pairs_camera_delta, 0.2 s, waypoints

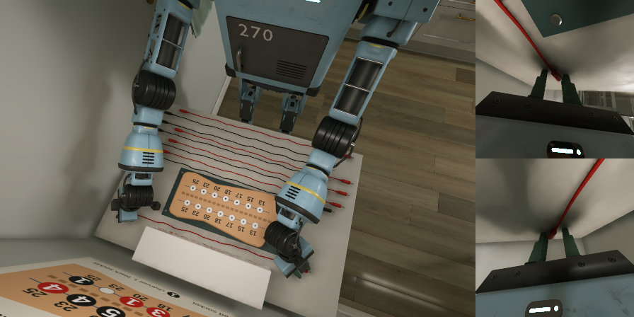R -425 187 826, -62 37 69, 19 92 -33, 29. L 207 357 735, 43 70 57, 77 -61 17, 29. Base. Camera 836, -5 -33 -94

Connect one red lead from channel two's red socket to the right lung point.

R: position x=+0 y=+1 z=+4 grip=-29 | L: position x=+0 y=+1 z=+4 rotation rx=+0.7 ry=+0.1 rz=-0.1 grip=-29 | base forward=+0 left=+0 turn_left=+0.0
